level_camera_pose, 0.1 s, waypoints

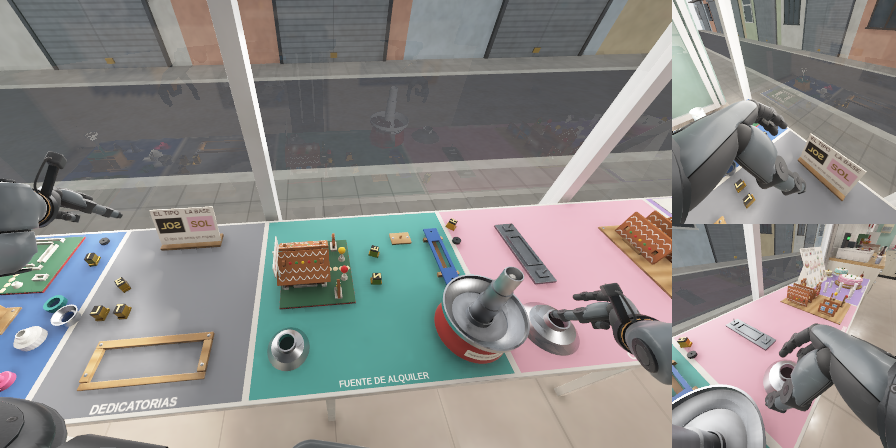R 504 538 267, -23 85 47, 92 3 39, 39, tips 17 9 124, 27 85 126, 6 44 74, -13 40 66. L -525 401 434, 22 81 54, 93 0 -37, 80, tips 17 2 124, 28 -95 125, 6 -95 124, -13 -40 67. Base. Camera 729, 0 72 69, 100 0 0
R626634317477585547592503539039t500500500i500500500m500500500r500500500 L369600359522581554593500463080t500500500i500500500m500500500r500500500 B500500500

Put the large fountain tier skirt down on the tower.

R635644318480584551595505529050t500492499i501506499m500500501r500500501 Lm500499500
